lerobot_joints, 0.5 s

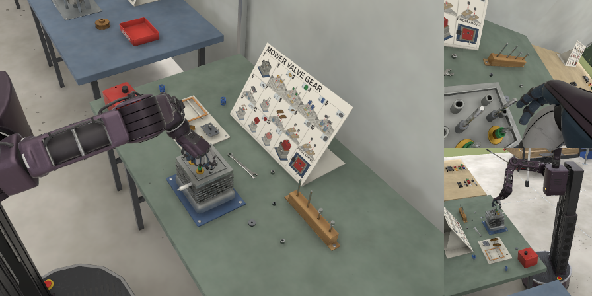R joints 104 0 -128 89 74 -76 134, 527 12 174, 0 0 -100, 76 -65 0, 53, tips 15 2 104, 16 79 105, 4 55 98, -8 34 55, -18 32 50. Torso joints 734. Base. Camera 349 -833 1080, 20 68 -70, 96 -27 1
{"j1.pos": 103.5, "j2.pos": 0.2, "j3.pos": -127.9, "j4.pos": 89.4, "j5.pos": 74.3, "j6.pos": -76.2, "j7.pos": 133.7, "grip.pos": 65, "thumb_x.pos": 14.9, "thumb_y.pos": 2.0, "thumb_z.pos": 104.2, "index_x.pos": 16.2, "index_y.pos": 79.3, "index_z.pos": 105.3, "middle_x.pos": 4.3, "middle_y.pos": 55.4, "middle_z.pos": 98.0, "ring_x.pos": -8.2, "ring_y.pos": 33.8, "ring_z.pos": 55.2, "little_x.pos": -17.8, "little_y.pos": 32.4, "little_z.pos": 49.8, "t1.pos": 734.0, "forward.pos": 0.0, "left.pos": 0.0, "turn_left.pos": 0.0}

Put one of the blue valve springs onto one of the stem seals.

{"j1.pos": 103.5, "j2.pos": 0.2, "j3.pos": -127.9, "j4.pos": 89.4, "j5.pos": 74.3, "j6.pos": -76.2, "j7.pos": 133.7, "grip.pos": 100, "thumb_x.pos": 12.8, "thumb_y.pos": -10.5, "thumb_z.pos": 103.1, "index_x.pos": 20.2, "index_y.pos": 89.6, "index_z.pos": 104.3, "middle_x.pos": 5.4, "middle_y.pos": 89.1, "middle_z.pos": 104.9, "ring_x.pos": -8.2, "ring_y.pos": 33.6, "ring_z.pos": 54.9, "little_x.pos": -17.6, "little_y.pos": 32.4, "little_z.pos": 49.7, "t1.pos": 734.0, "forward.pos": 0.0, "left.pos": 0.1, "turn_left.pos": 0.0}
